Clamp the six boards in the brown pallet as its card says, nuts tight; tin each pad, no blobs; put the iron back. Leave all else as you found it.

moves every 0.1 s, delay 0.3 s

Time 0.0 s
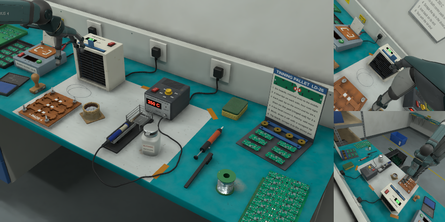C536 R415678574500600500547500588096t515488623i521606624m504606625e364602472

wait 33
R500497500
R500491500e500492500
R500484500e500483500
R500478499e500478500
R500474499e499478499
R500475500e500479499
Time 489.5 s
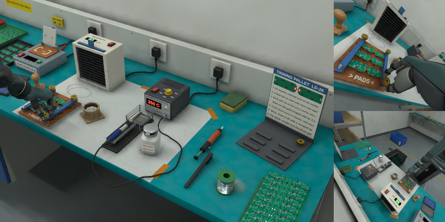C536 R396717538500600500581500558002t503535625i528559626m507545570e347583499

Rt511506498i493494497
Rt512507498i494493497
Ri495492497
Rt509509497
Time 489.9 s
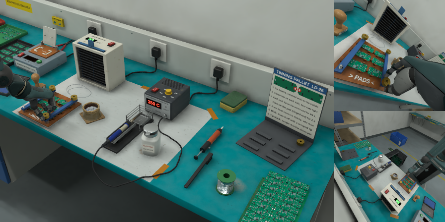C536 R396717538500600500581500558007t507531624i522562626m507545570e347583499

Rt506499500i498500500
Rt504497500i498503500
Rt503496500i499504500
Rt498497500i502503500
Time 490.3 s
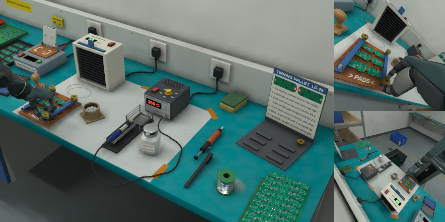C536 R396717538500600500581500558010t514529624i516564625m507545570e347583499

Rt491500500i509500500
Rt485504500i513496500
Rt485507500i514493500
Rt492508499i508492499
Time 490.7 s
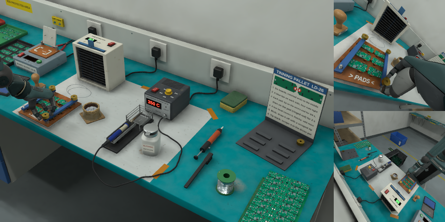C536 R396717538500600500581500558016t513525625i518568626m507545570e347583499

Rt500509499i500491499
Rt507510499i495490498
Rt508509499i494491498
Rt508505500i495494498
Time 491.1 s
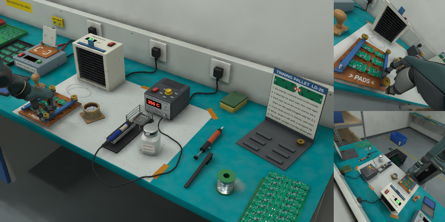C536 R396717538500600500581500558003t500534624i530559625m507545570e347583499

Rt508504500
Rt509504499i495494497
Rt510505498i494494497
Rt510505498i493494497
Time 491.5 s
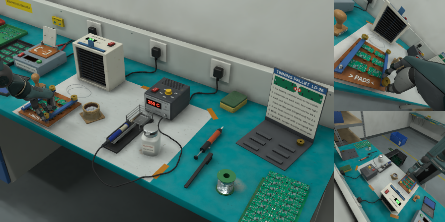C536 R396717538500600500581500558002t503535624i527559626m507545570e347583499

Rt510506498i493493497
Rt510508497i494492497
Rt509509497
hold
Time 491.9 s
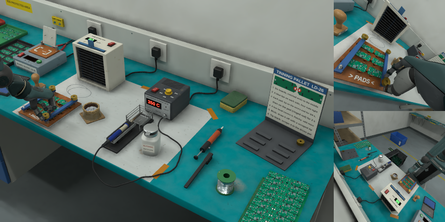C536 R396717538500600500581500558008t509531624i520562626m507545570e347583499

Rt503498500i499502500
Rt502495500i499505500
Rt500495500i500505500
Rt494498500i506502500
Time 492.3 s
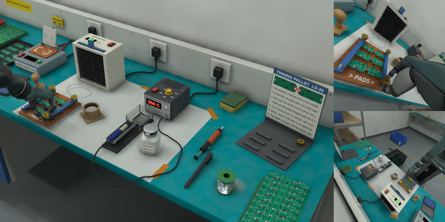C536 R396717538500600500581500558010t515529624i515563625m507545570e347583499

Rt487502500i512498500
Rt484507500i514494500
Rt488508500i510492500
Rt497509499i503492499
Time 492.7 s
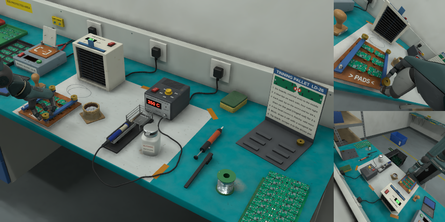C536 R396717538500600500581500558015t510526624i521567625m507545570e347583499

Rt505510499i497490498
Rt508510499i494490498
Rt508505500i495493498
Ri496494498
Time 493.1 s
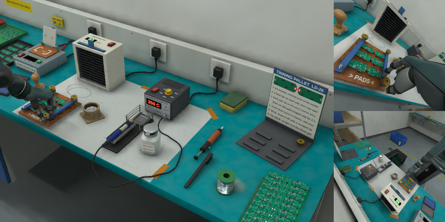C536 R396717538500600500581500558001t501535624i529558625m507545570e347583499

Rt508504499i495495497
Rt509504498i494495497
Rt511504498i494495497
Rt511505498i494494497
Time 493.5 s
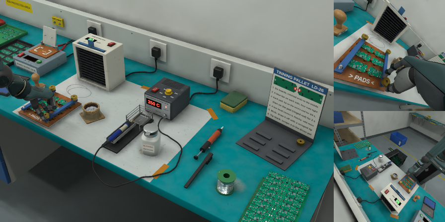C536 R396717538500600500581500558002t503535624i527559625m507545570e347583499

Rt511507498i494493498
Rt510508498i495492498
hold
Rt504499500i498501500
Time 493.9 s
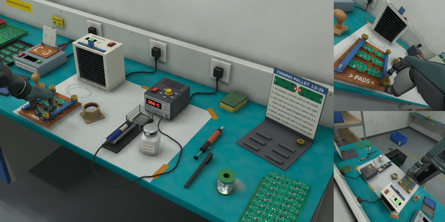C536 R396717538500600500581500558008t510530624i519563625m507545570e347583499

Rt503496500i499504500
Rt502496500i499504500
Rt496497500i503503500
Rt489500500i510500500
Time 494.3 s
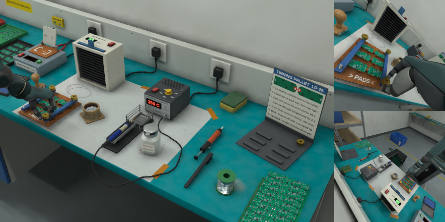C536 R396717538500600500581500558012t516528625i515565626m507545570e347583499

Rt484505500i514495500
Rt486507499i513493499
Rt494509499i506492499
Rt502510499i499491498
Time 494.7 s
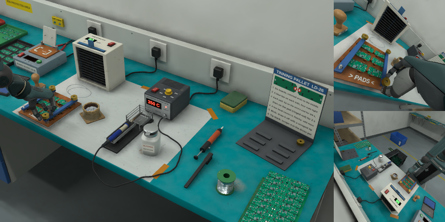C536 R396717538500600500581500558014t507526625i524566626m507545570e347583499

Rt507510499i494490498
Rt509506500
hold
Rt508505500i496494498
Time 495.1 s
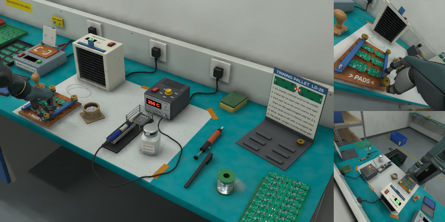C536 R396717538500600500581500558001t502536624i529558625m507545570e347583499

Rt509504499i495494498
Rt510504498i494495497
Rt511505498i493494497
Rt511506498i493494497
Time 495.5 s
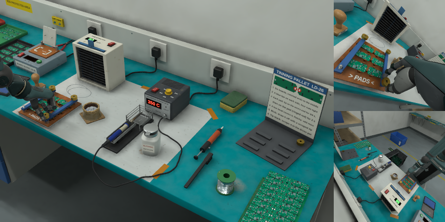C536 R396717538500600500581500558003t504534624i526559626m507545570e347583499

Rt511508498i494492498
Rt510509498
Rt506500500i498500500
Rt504498499i499502499
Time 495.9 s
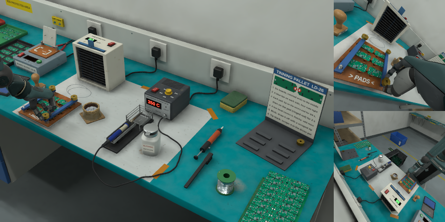C536 R396717538500600500581500558009t511530624i518563626m507545570e347583499

Rt503496499i499504499
Rt499497499i501503499
Rt492499500i507501500
Rt486503500i513497500
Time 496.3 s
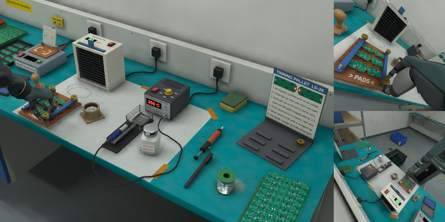C536 R396717538500600500581500558013t516527624i515566625m507545570e347583499

Rt485507500i514493500
Rt490508500i509492500
Rt499509500i502492499
Rt506510499i496491498
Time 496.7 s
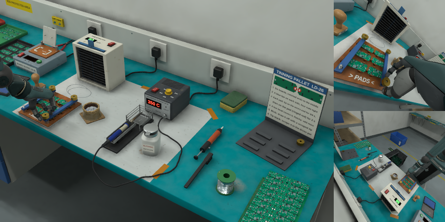C536 R396717538500600500581500558012t504528624i527565625m507545570e347583499

Rt508510499i494490498
Rt508505500i495493498
Rt508504500i495493498
Rt509504499i494494497
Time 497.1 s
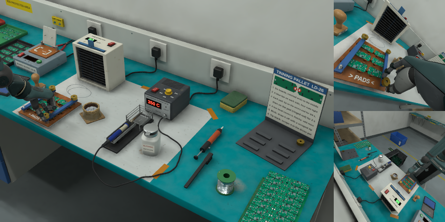C536 R396717538500600500581500558001t502536624i529558625m507545570e347583499

Rt510505498i494494497
Rt511505498i494494497
Rt511506498i494493497
Rt510507498i494492497
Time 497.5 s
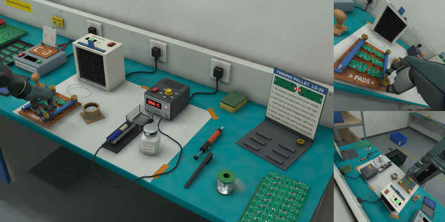C536 R396717538500600500581500558005t505533624i525561626m507545570e347583499

Rt509508498
Rt508509498i498491498
Rt504498500i498502500
Rt503496500i499504500
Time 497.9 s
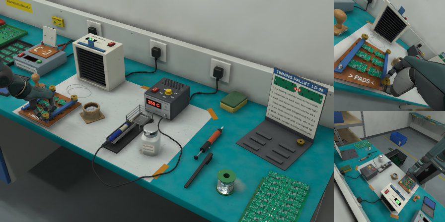C536 R396717538500600500581500558009t513530624i517563625m507545570e347583499

Rt501495500i499504500
Rt495497500i505502500
Rt488501500i511499500
Rt484506500i514495500
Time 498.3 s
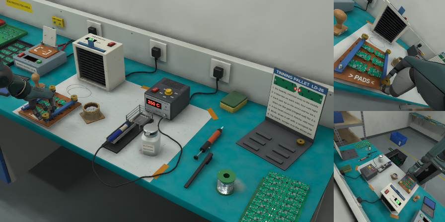C536 R396717538500600500581500558014t517527624i515566626m507545570e347583499

Rt487508499i511493499
Rt495509499i505492499
Rt503510499i498491498
Rt507510499i494490498
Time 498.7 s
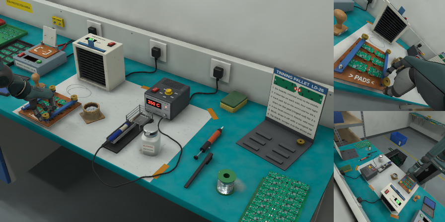C536 R396717538500600500581500558009t501530625i529563626m507545570e347583499

Rt508506500i495493499
Rt508504500
Ri495495498
Rt509504499i494495497
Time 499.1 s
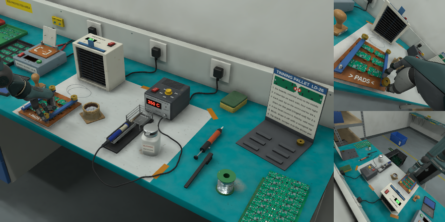C536 R396717538500600500581500558000t502536624i528558625m507545570e347583499

Rt510504498i494495497
Rt511505498i494494497
Rt511506497i494493497
Rt510508498i494492498
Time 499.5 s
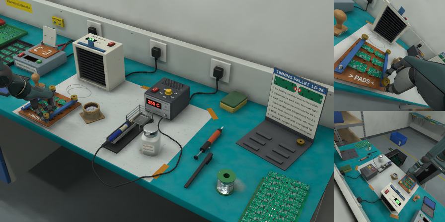C536 R396717538500600500581500558005t506533624i524561626m507545570e347583499

Rt509509498
Rt505500500i498501500
Rt503497500i499504500
Rt502496499i500505499
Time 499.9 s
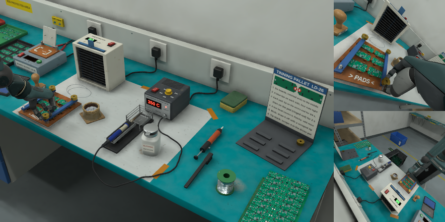C536 R396717538500600500581500558009t514530624i515563626m507545570e347583499

Rt497497499i502503499
Rt490499500i508500500
Rt485504500i514496500
Rt485507500i514493500
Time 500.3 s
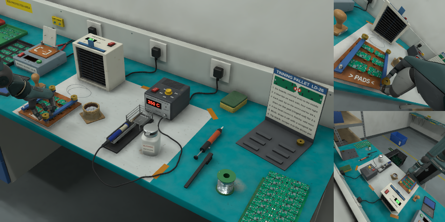C536 R396717538500600500581500558015t516526624i515567625m507545570e347583499

Rt492508500i508492500
Rt500509500i500492499
Rt507510499i495490498
Rt508510499i494491498
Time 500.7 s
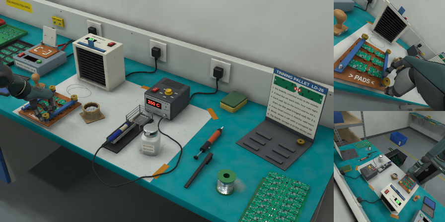C536 R396717538500600500581500558007t500531624i531561625m507545570e347583499

Rt508505499i495493498
Ri495494498
Rt509504499i495494497
Rt510505499i494495497
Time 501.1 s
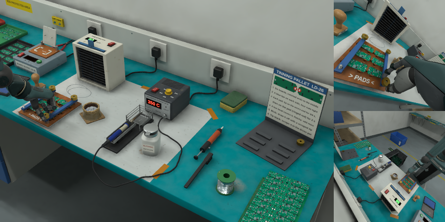C536 R396717538500600500581500558001t503536624i528558626m507545570e347583499

Rt511505498i494494497
Rt511506498i493494497
Rt511508497i494492497
Rt510509497
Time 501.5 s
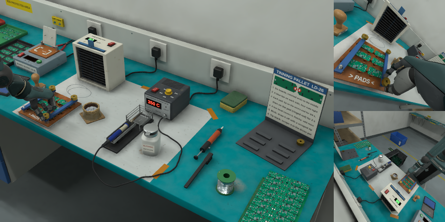C536 R396717538500600500581500558006t506532624i523561626m507545570e347583499

Ri498491498
Rt504498500i498502500
Rt503496500i499505500
Rt500496500i500504500
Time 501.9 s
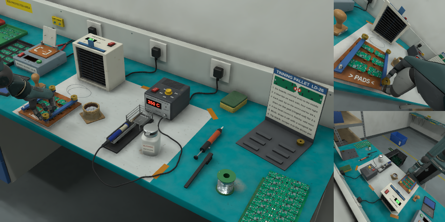C536 R396717538500600500581500558010t514529624i516564625m507545570e347583499

Rt494498500i506502500
Rt487502500i512498500
Rt485507500i515494500
Rt489508500i511492500
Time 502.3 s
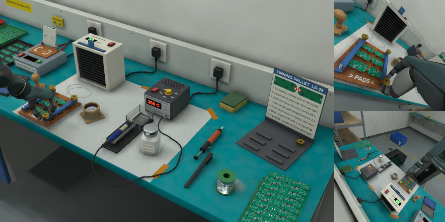C536 R396717538500600500581500558016t515525624i516568626m507545570e347583499

Rt497509500i503492499
Rt504510499i496490498
Rt508510499i494490497
Rt508506499i495493498
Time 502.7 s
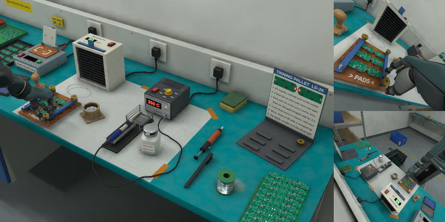C536 R396717538500600500581500558005t500532624i531560626m507545570e347583499

hold
Rt509504499i495494497
Rt510504499i494494497
Rt511505498i493494497
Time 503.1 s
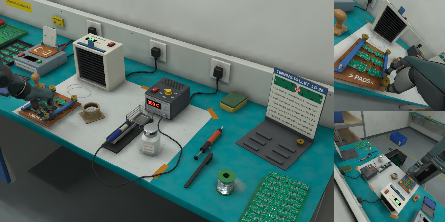C536 R396717538500600500581500558002t502535624i528559626m507545570e347583499

Rt511506498i493493497
Rt510507498i494492498
Rt509508498i495492498
Rt508509497
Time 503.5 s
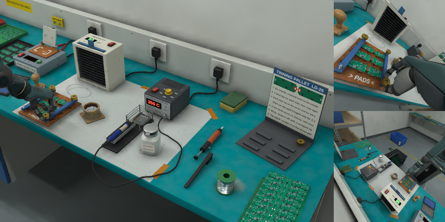C536 R396717538500600500581500558008t509531624i521563626m507545570e347583499

Rt504499500i498501500
Rt502496500i499504500
Rt501495500
Rt496497499i504503499
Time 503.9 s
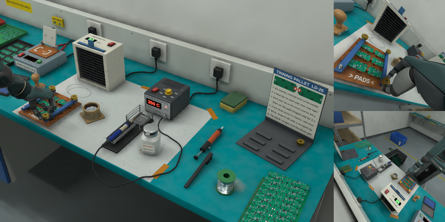C536 R396717538500600500581500558010t515529624i515564626m507545570e347583499

Rt489500499i510500499
Rt485505500i514496500
Rt486507500i513493500
Rt494508500i506492500
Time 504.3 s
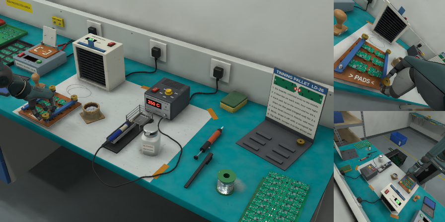C536 R396717538500600500581500558015t512526624i519567625m507545570e347583499

Rt502510500i499491499
Rt507511499i494490498
Rt509507500
hold
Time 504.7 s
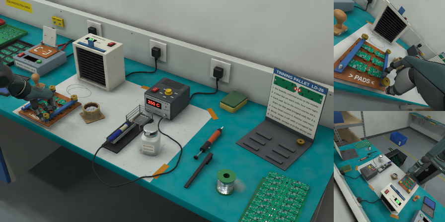C536 R396717538500600500581500558003t500534624i530559625m507545570e347583499

hold
Ri497494498
Rt507505499i496494498
hold
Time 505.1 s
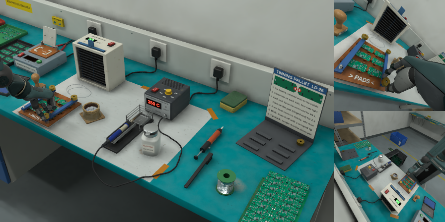C536 R396717538500600500581500558001t503535624i528558626m507545570e347583499

Rt508505499
Ri496494497
hold
Rt505507498i497493497
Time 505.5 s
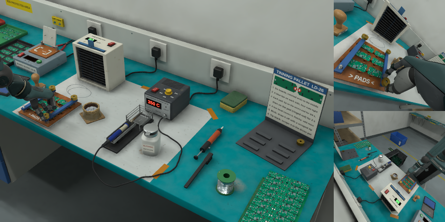C536 R396717538500600500581500558003t504534624i526559626m507545570e347583499

Rt502504499i500496498
Rt498498499i502501499
Rt497496500i503503500
Rt500495500i501504500
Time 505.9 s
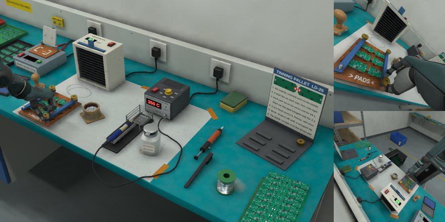C536 R396717538500600500581500558005t505533624i525561625m507545570e347583499

Rt505494500i496505500
Rt509495500i491505500
Rt510496500i490503500
Rt499501500i501500500
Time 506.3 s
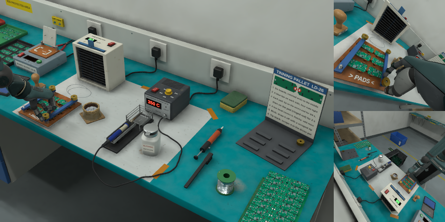C536 R396717538500600500581500558011t505528624i526565625m507545570e347583499

Rt502500500i498501500m500499503
Rt503500500i497501500m500499504
hold
Rt503504500i497499500
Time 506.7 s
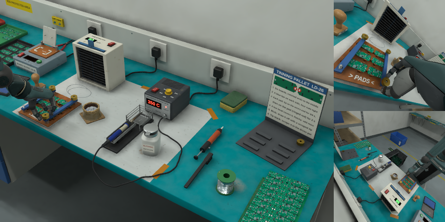C536 R396717538500600500581500558015t510526624i521567625m507544571e347583499

Ri499496500
hold
Rt500499500i500496500
Ri500495500
